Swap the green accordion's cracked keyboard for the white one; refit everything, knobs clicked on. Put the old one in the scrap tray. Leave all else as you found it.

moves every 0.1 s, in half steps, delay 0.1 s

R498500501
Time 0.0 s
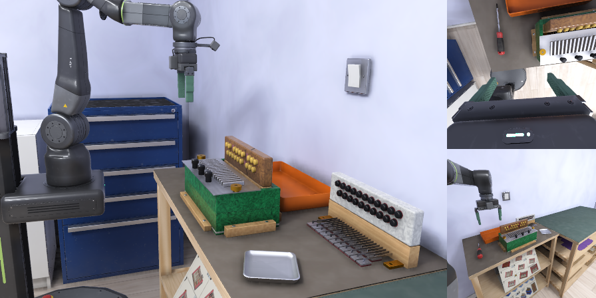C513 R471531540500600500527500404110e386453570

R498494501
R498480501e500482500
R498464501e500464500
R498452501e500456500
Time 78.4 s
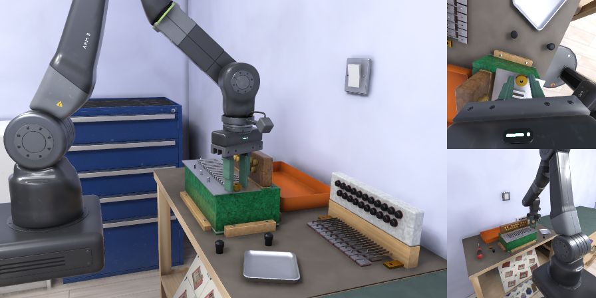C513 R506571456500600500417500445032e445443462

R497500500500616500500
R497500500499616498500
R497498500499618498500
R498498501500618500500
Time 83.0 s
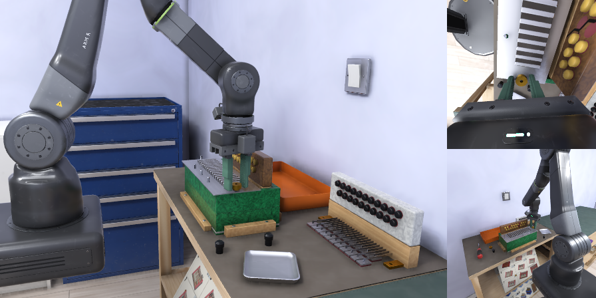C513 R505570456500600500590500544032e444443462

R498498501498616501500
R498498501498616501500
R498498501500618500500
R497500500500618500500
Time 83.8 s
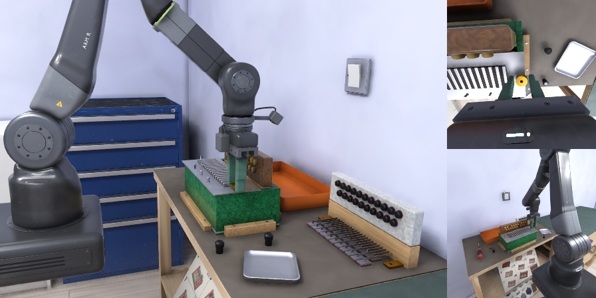C513 R506571456500600500535500406032e445443462

R497498500500618500500
R497500500500618500500
R498500501500616500500
R498498501500616500500
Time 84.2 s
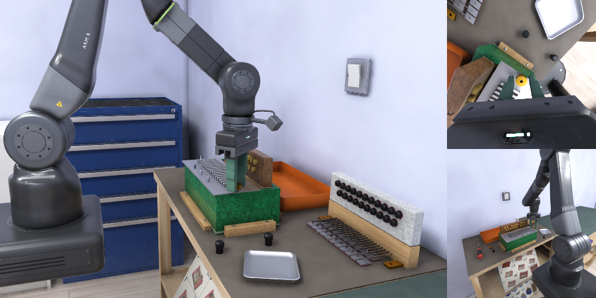C513 R506571456500600500440500420032e444443462

R498498501500616500500
R497498500499616498500
R499500498499618498500
R498500501500618500500
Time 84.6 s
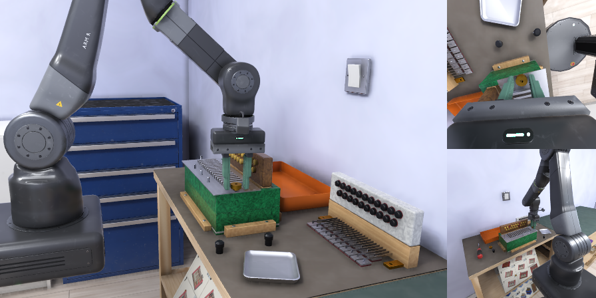C513 R506570456500600500400500496032e444443462

R498498501500616500500
R498498501500608500468
R497498500500568500500
R499500498
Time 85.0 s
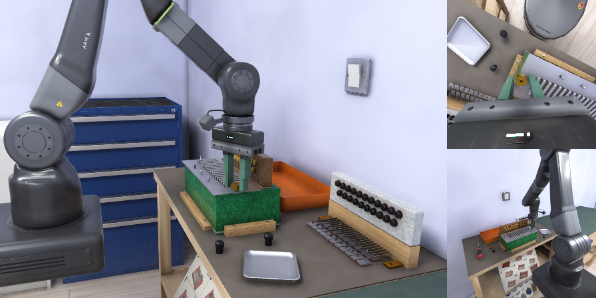C513 R506570456500600500433500574032e444443462

hold
hold
hold
R498498501500492500500
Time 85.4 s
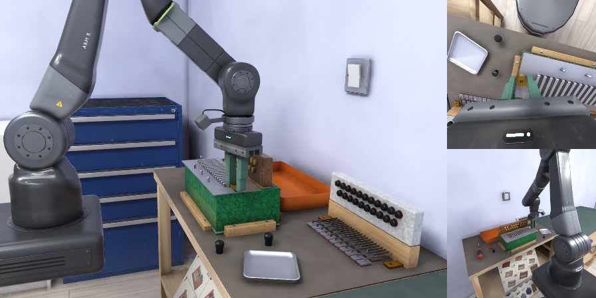C513 R506571456500600500441500580023e444443462

R498498501500452500500
R498498501500406500500
R498498501500386500500
R498498501500384500500
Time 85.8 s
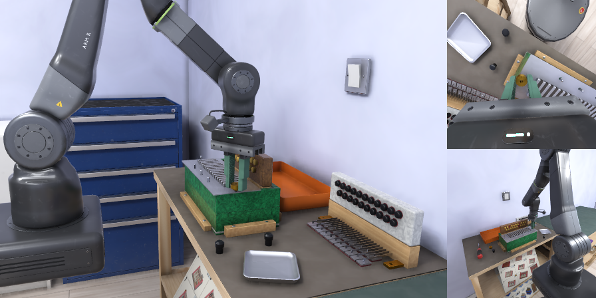C513 R506571456500600500416500554023e444443462

R498498501500384500500
R498498501500384500500
R498498501500384500500
R498498501500382500500
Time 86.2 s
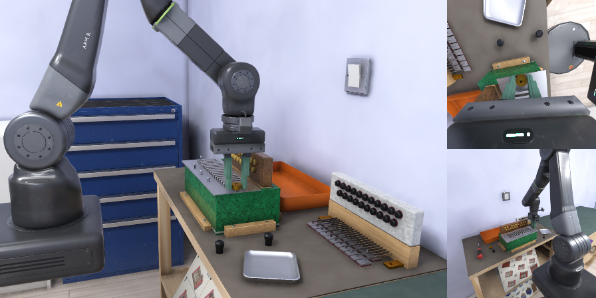C513 R506570456500600500405500469023e444443462

R498498501500382500500
R498498501501384502500
R498498501501384502500
R498498501500384500500
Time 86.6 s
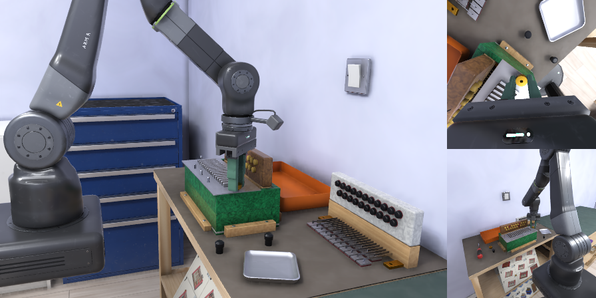C513 R506570456500600500465500406023e444443462

R498498501500382500500
R498498501500382500500
R498498501500384500500
R498498501500384500500
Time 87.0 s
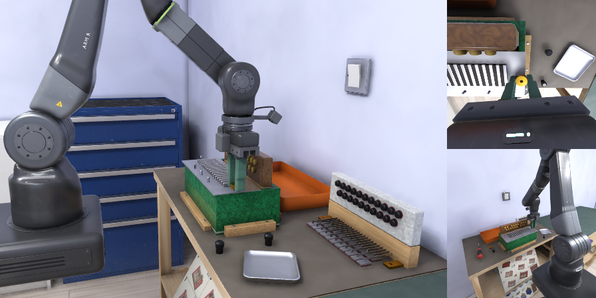C513 R506570456500600500551500414023e444443462

R498498501500382500500
R498498501500382500500
R498498501500384500500
R499498498500384500500
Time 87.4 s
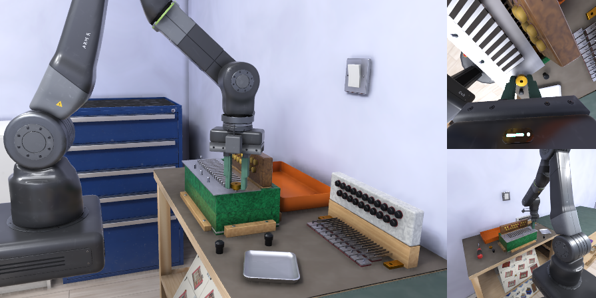C513 R506570456500600500599500485023e444443462

R499498498500384500500
R498500501500384500500
R498500501500382500500
R497498500500390500500
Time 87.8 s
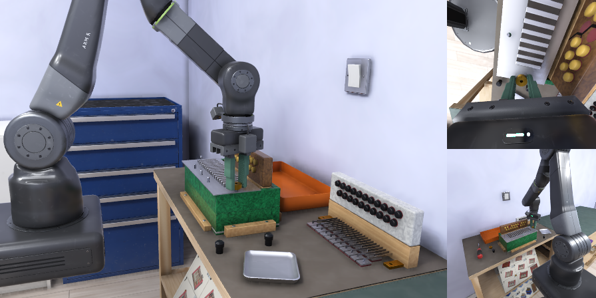C513 R506570456500600500581500559023e444443462

R497498500500434500500
R497498500500478500500
hold
R500500500
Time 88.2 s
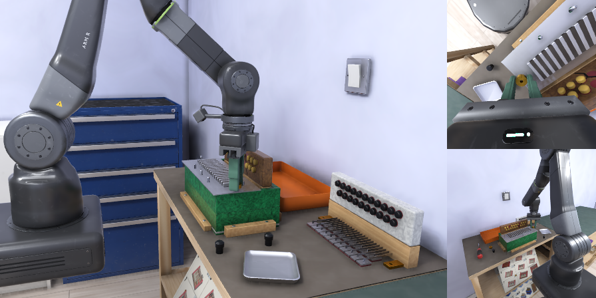C513 R506570456500600500530500595023e444443462

R500498500
R498494501
R497490500
hold
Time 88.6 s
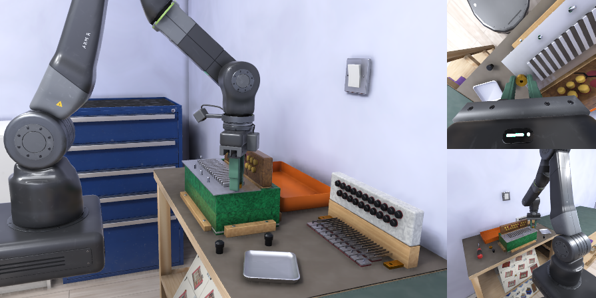C513 R506570456500600500530500595023e444442462

hold
hold
R500480500
R507462495500506500500
